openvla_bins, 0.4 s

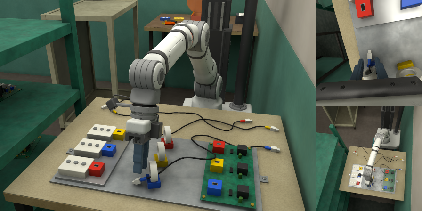R -44 148 734, -8 99 14, 28 -12 95, 27. Base. Camera 519, 0 -89 -45

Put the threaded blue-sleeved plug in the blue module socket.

127 143 131 134 130 129 62 128 128 128
